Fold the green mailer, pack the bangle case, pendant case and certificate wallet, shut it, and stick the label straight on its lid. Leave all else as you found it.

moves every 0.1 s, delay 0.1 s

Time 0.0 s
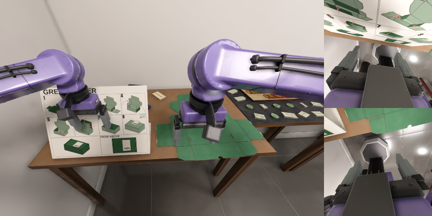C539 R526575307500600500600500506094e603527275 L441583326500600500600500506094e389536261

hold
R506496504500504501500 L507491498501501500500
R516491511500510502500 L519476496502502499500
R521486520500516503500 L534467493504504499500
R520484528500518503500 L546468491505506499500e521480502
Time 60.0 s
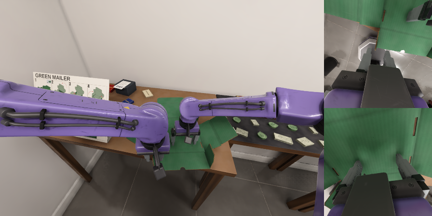C539 R528624339500600501600500506094e593538295 L496603309499599514600500506035e427516269

hold
L499512505
L499522509500501500465e503507513
L499522508
hold
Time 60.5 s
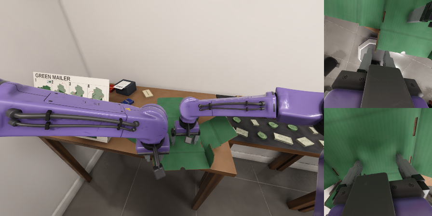C539 R528624339500600501600500506094e593538295 L496608311499599514600500505004e427518272

hold
hold
hold
L500506503500500500512
hold
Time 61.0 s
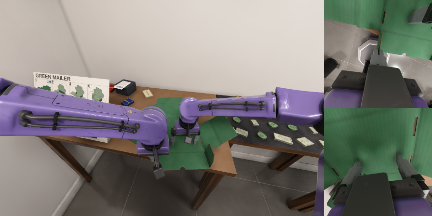C539 R528624339500600501600500506094e593538295 L496608311500599514600500505010e427518272

L500505503
hold
hold
L500500501500500500486
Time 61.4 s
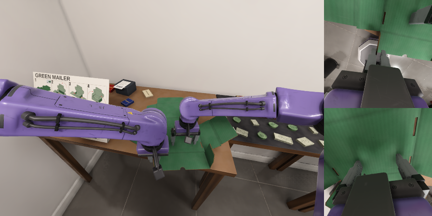C539 R528623339500600501600500506094e593538295 L496609311500599514600500505014e428518272

hold
hold
hold
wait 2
R501510500 L500497506498500500504
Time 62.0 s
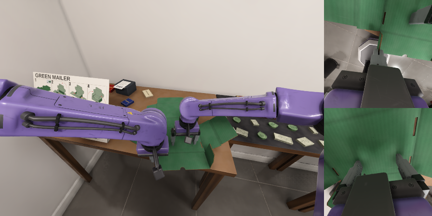C539 R528624339500600501600500506094e593538295 L496609311500599514600500504002e428518272

R501511500 L500493512496500500500
L500489521494500500500
L499488528493500499500
L499490536492499499504
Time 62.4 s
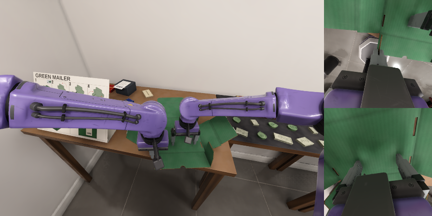C539 R528624339500600501600500506094e593538295 L495607315499600508600500504003e427520275

L499493541491499499500e505518525
L499500545490499499500e509523529
L499508546490499499500e512526531
L499515544490499500500e515528530
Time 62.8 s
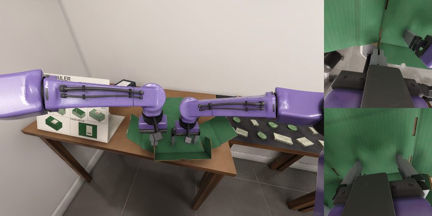C539 R528624339500600501600500505094e593538295 L495605328500600495600500504003e429526283

L499521539491499500500
R501510500 L499524531492499500500
R501508500 L499524524493499500500
L500519515
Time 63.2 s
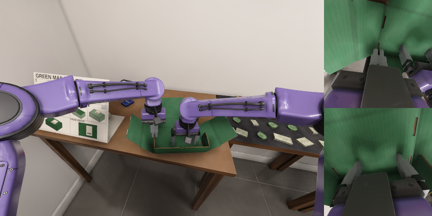C539 R528624339500600501600500505094e593538295 L494610340501599483600500504003e434535293

L500512507498500500500
hold
hold
L500505501500500500520
hold
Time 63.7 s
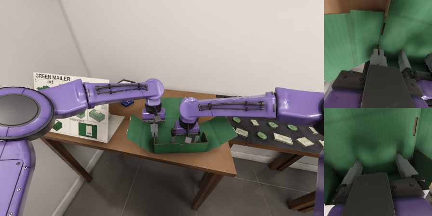C539 R528624339500600501600500506094e593538295 L494613342501598481600500505002e436539295

L501504501
hold
L500497502501500500507
L500480508502500500500
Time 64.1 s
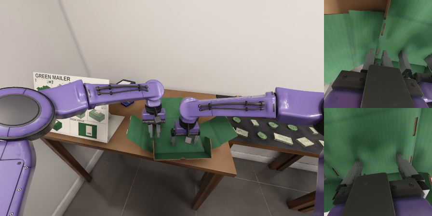C539 R528624339500600501600500506094e593538295 L494614342501598480600500505022e436540296

L499463517505500500500
L499462534506500500500e513498499
L499475550507500501500e522513509
L499491562506500501500e531530517
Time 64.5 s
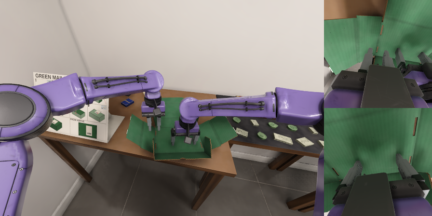C539 R528624339500600501600500505094e593538295 L494604347501599485600499505029e438537294

L498500565506500501500
L498505552505500500500
L499507537505500500500
L500508526
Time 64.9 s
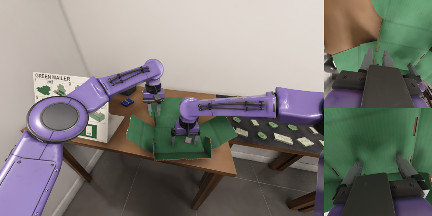C539 R528624339500600501600500505094e593538295 L493602368501600492600500505029e451550301

L500508523503500501500
L500508523502500501500
L500516517502500500500e525531504
L500528510e502515504
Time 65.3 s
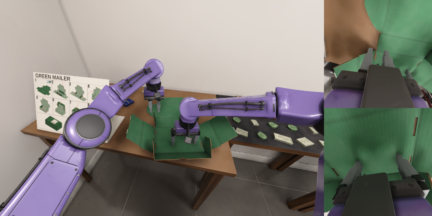C539 R528624339500600501600500505094e593538295 L493604376500600495600500504029e459559302

L499529504e486499505
Le489498504
L501507502
hold
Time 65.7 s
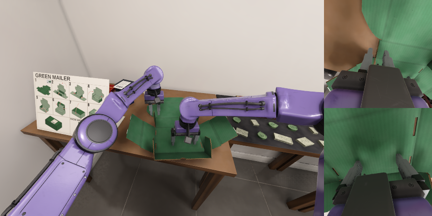C539 R528624339500600501600500505094e593538295 L493612378501600496600500504029e459563303

hold
L500501501500500500471
hold
hold
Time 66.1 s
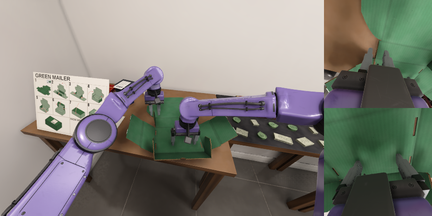C539 R528624339500600501600500505094e593538295 L493612378501600497600499504006e459562303

hold
hold
hold
R501510500 L500497497502500501504
R501511500 L501493492504500501500
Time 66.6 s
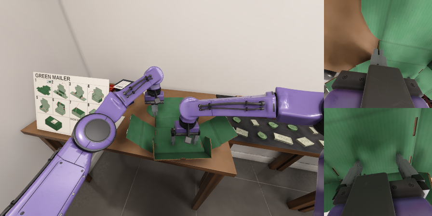C539 R528624339500600501600500505094e593538295 L493612378500600497600500504002e458561303

L501489484507500500500
L501487477508500500500
L501488469509500500504
L502490463510500500500e466453474
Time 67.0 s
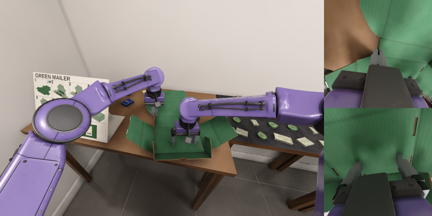C539 R528624339500600501600500506094e593538295 L493608371499600509600500505003e445544298

L502497459511500500500e469457472
L503504457512501500500e475463471
L503512459511501500500e483469473
L503518463510501500500e491476476
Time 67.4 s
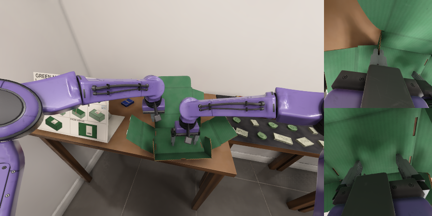C539 R528624339500600501600500506094e593538295 L493607360499597524600500505003e438533291

R501510500 L502522471508501500500
R501508500 L502522478507501500500
L501517487
L501511494
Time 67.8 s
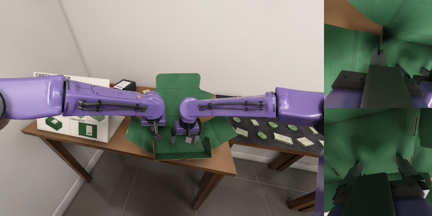C539 R528624339500600501600500506094e593538295 L494612350499593536600500504003e436525283

hold
hold
hold
R501510500 L501505500499500500500
R501511500 L501507499500500500500
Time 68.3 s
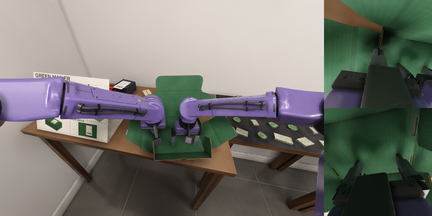C539 R528624339500600501600500506094e593538295 L494613348499593537600499504002e436523282

R501510500 L501508498
R501508500 L501508498500500500500
hold
hold
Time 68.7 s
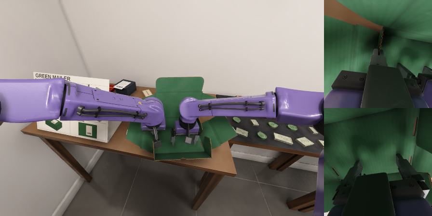C539 R528624339500600501600500506094e593538295 L494614348499592539600499504002e437523281

hold
R501502500 L501505501499500500490
R503493500499501500462
R513476500e512494488
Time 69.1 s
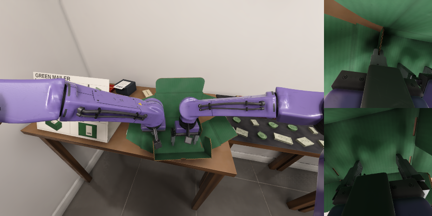C539 R528623339500600501600500506094e593538295 L494614347499592539600499504002e438523281

R522458500500501500460e521489479
R525446495500500500465e523486472
R524443489500500500460e522485469
R530451481500500499482e527490465
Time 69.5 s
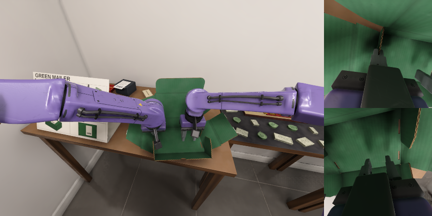C539 R535610338500600501600500506017e600534286 L494614347499592539600499505002e438522280

R539464475500500499486
R543486474
R539502477499499500500 L501504501
R525512486
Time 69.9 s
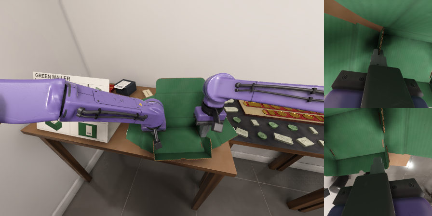C539 R548598330500600501600500506000e612535274 L494614347499592539600499505002e438522280

R512512496
R503510508
R500508517
R499511525e490502518
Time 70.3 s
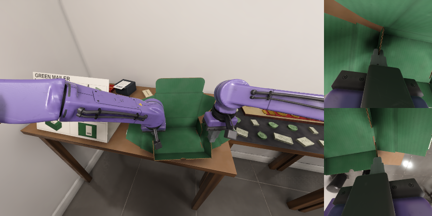C539 R552601328500600501600500506000e615536273 L494614347499592539600499505002e438522280

R499514529e489504521
R499516531e488505522
R499517532e487506523
R499520531e487507522
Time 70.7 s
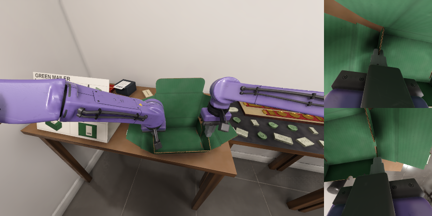C539 R552604337500600501600500506000e611537279 L494615347499592539600499505002e438522280

R499521529e488508521
R500517520
hold
R501510505
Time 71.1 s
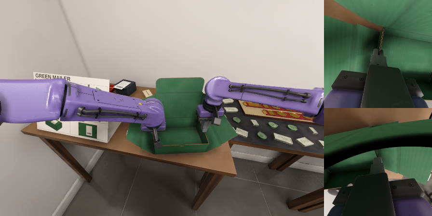C539 R551608347500600500600500506000e607539286 L494615348499592538600499504002e438523281

hold
hold
hold
L501505501499500500514
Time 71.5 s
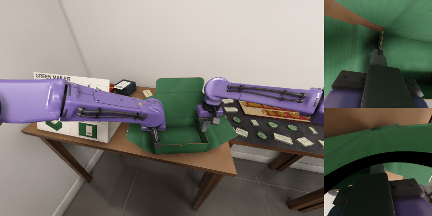C539 R551609347500600501600500506000e606539286 L494614348499592539600500504002e438523281

hold
hold
hold
L501498500
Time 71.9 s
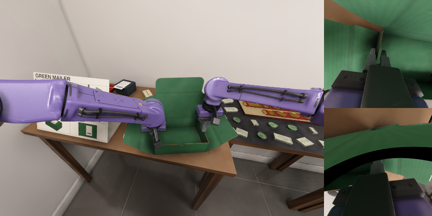C539 R551608347500600501600500506000e606539286 L494615347499592538600499504016e438523281

L501489496
L501473495498500499500e488494491
L501455496496500497500e479495490
L495446500493500494500e469498491
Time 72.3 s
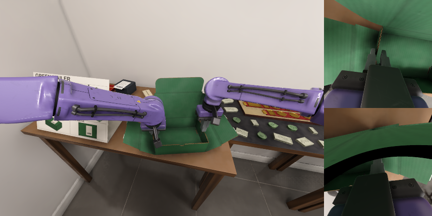C539 R551608347500600501600500506000e606539286 L494607345500593537600498504016e434521278

L483448501491500492500e461501490
L466460501490500492504e454506490
L451478501491500492500e447511489
L440493501491501493503e444516488
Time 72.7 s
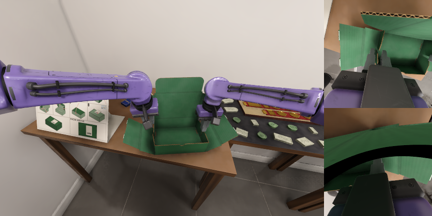C539 R551608347500600501600500506000e606539286 L485591345509596527599489505020e419522275

L436501501491501493500e445520487
L437506501492500494500e450523487
L441514501492500494500
L455529501494500496500
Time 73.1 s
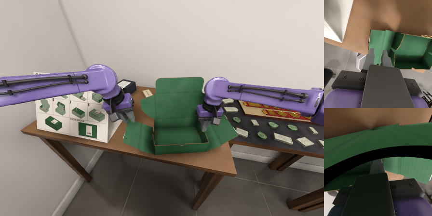C539 R551608347500600501600500506000e607539286 L463592345518597518598481505022e401530270

L473547501
L498544502498500498510
L519521502499500495500e501507510
L534497503500500492500e506502510
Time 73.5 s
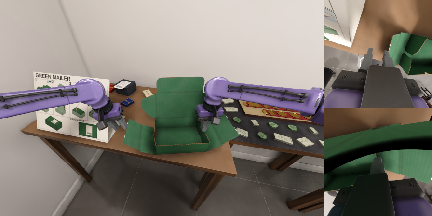C539 R551608347500600501600500506000e607539286 L457604345521597516597478506030e397535271

L542484503500500491500e509499509
L542485503500500489509
R502508501 L539491503500500486500
R501508501 L536500503500500484524
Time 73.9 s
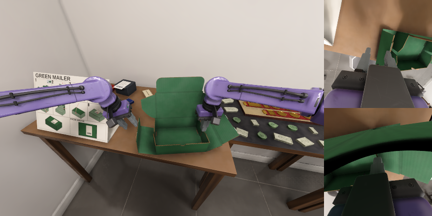C539 R551608347500600501600500506000e606539286 L471600345534593516593465506040e399535274

L537508503501500484500
L539513503501500486526
L538515503500500490500
L535512503502499494500e512504515
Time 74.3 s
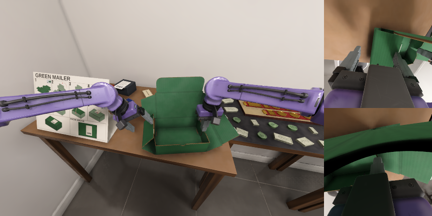C539 R551608347500600501600500506000e607539286 L484603346549585517586449506090e400539278

L533507503505498498500
L531503503508496503478
L530502502509495508500
L523504502509495512464
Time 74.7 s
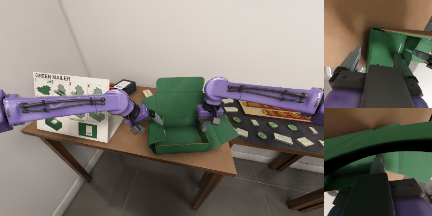C539 R551608347500600501600500506000e607539286 L495604347547584526587450505068e408534281

L513508502509495516500
L503513502509496519491
L498517502508496521500
L498519502508497522500e553480492
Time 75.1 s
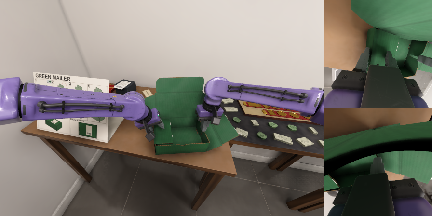C539 R551608348500600501600500506000e606539286 L497608347527589537595469506044e425523278

L498519502507498523500
L498518501507499523500
L497517501507499523500
L494515501508500522500
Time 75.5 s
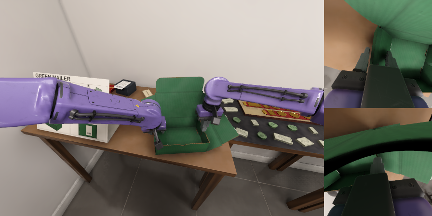C539 R551608348500600501600500506000e606539286 L497613347502589546600494506044e443519275

L489515501508501521500e544499489
L487512501507501517500e530501493
Le516501497
L494505501502500505460
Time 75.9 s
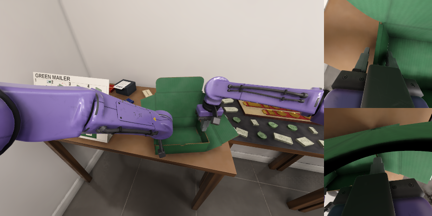C539 R551608348500600501600500506000e606539286 L493616347485583554599514506046e455518272

L495505501500500502460
L496504502499500501465
hold
hold
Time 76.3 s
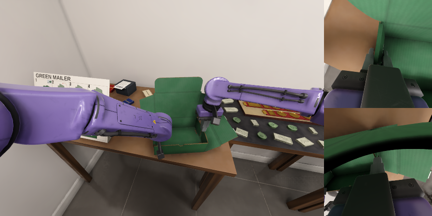C539 R551608348500600501600500506000e607539286 L493616347486583554599513506020e455518272

hold
hold
R502498501
R503487501
R507471502501500503500 L502505501
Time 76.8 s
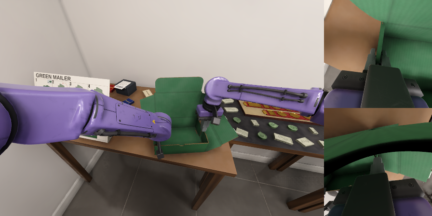C539 R551608347500600501600500506000e607539286 L493616347487583554599512506016e455518272

R513460503503500506510e514497482
R527467505504500508509e525508479 L499505500
R542483507504500508514e533519478
R554496508504500507500
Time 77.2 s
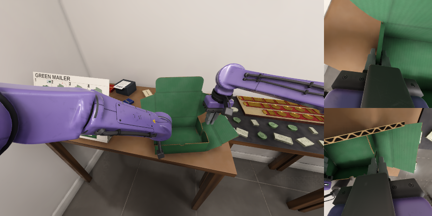C539 R557596348493600504600506507008e611538281 L493616347487583554599512506016e455518272

R557501509504501507512
R557501509504500507500
R556502509504500507504
R550511508504500506500
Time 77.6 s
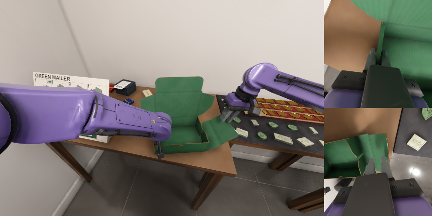C539 R579596351483598510598517507024e624549271 L493616347487583554599512506016e454518272

R542524507503501505500
R527540505e514528492
R511546503501500502508
R491529500500500503500
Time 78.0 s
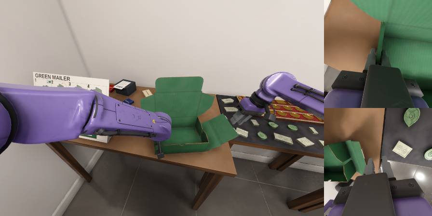C539 R590605353478597513598521507032e628556267 L493617347487583554599512506016e454518272

R475502499500500506500
R466481498499500508500
R462475498499500510508
R460479498499500513500
